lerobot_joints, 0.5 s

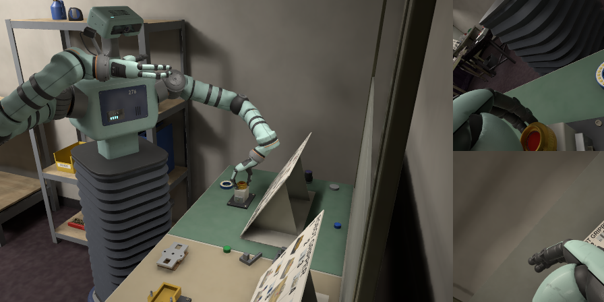R joints 69 64 -27 104 -89 47 -96, 493 -92 1446, -10 99 5, 97 10 -22, 81, tips 13 -10 103, 18 89 104, 3 90 105. L joints 40 64 -51 84 140 -95 -71, 401 309 925, 0 0 -100, 43 90 0, 35, tips 15 -15 105, 20 -63 105, 5 -63 106. Torso joints 349. Base. Camera 1325 -566 1589, -70 60 -38, 65 76 0
{"right_j1.pos": 69.4, "right_j2.pos": 63.7, "right_j3.pos": -27.0, "right_j4.pos": 103.7, "right_j5.pos": -88.8, "right_j6.pos": 46.6, "right_j7.pos": -95.7, "right_grip.pos": 100, "right_thumb_x.pos": 12.6, "right_thumb_y.pos": -10.3, "right_thumb_z.pos": 103.3, "right_index_x.pos": 17.8, "right_index_y.pos": 89.0, "right_index_z.pos": 104.3, "right_middle_x.pos": 3.4, "right_middle_y.pos": 89.6, "right_middle_z.pos": 105.3, "left_j1.pos": 40.4, "left_j2.pos": 64.1, "left_j3.pos": -50.8, "left_j4.pos": 83.8, "left_j5.pos": 140.2, "left_j6.pos": -95.1, "left_j7.pos": -70.6, "left_grip.pos": 44, "left_thumb_x.pos": 14.8, "left_thumb_y.pos": -15.4, "left_thumb_z.pos": 104.6, "left_index_x.pos": 20.2, "left_index_y.pos": -63.0, "left_index_z.pos": 105.4, "left_middle_x.pos": 5.0, "left_middle_y.pos": -63.4, "left_middle_z.pos": 105.7, "t1.pos": 349.0, "forward.pos": 0.0, "left.pos": 0.0, "turn_left.pos": 0.0}

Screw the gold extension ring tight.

{"right_j1.pos": 69.3, "right_j2.pos": 63.7, "right_j3.pos": -27.0, "right_j4.pos": 103.8, "right_j5.pos": -88.8, "right_j6.pos": 46.6, "right_j7.pos": -95.8, "right_grip.pos": 100, "right_thumb_x.pos": 12.6, "right_thumb_y.pos": -10.3, "right_thumb_z.pos": 103.3, "right_index_x.pos": 17.8, "right_index_y.pos": 89.0, "right_index_z.pos": 104.3, "right_middle_x.pos": 3.4, "right_middle_y.pos": 89.6, "right_middle_z.pos": 105.3, "left_j1.pos": 29.1, "left_j2.pos": 73.2, "left_j3.pos": -45.7, "left_j4.pos": 98.3, "left_j5.pos": 123.8, "left_j6.pos": -60.6, "left_j7.pos": -47.3, "left_grip.pos": 63, "left_thumb_x.pos": 13.1, "left_thumb_y.pos": -7.3, "left_thumb_z.pos": 104.6, "left_index_x.pos": 20.2, "left_index_y.pos": -70.7, "left_index_z.pos": 105.4, "left_middle_x.pos": 4.9, "left_middle_y.pos": -71.3, "left_middle_z.pos": 105.7, "t1.pos": 349.0, "forward.pos": 0.0, "left.pos": 0.0, "turn_left.pos": 0.0}
